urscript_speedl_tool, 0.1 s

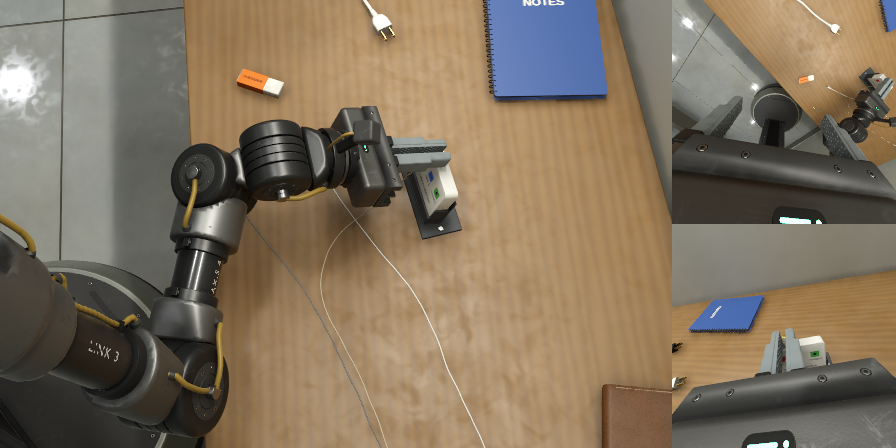R 88 1041 567, 90 38 23, 25 0 -97, 7. L -194 767 805, 0 100 0, 66 0 -75, 110. Camera 1130, -3 91 42, 100 3 0

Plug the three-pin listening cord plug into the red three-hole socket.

speedl(in_tool([-0.019, -0.001, 0.012, 0.00, 0.00, 0.00]), a=5) # right
rq_move(238) # right
speedl(in_tool([0.000, 0.000, 0.000, 0.00, 0.00, 0.00]), a=5) # left
rq_move(0) # left
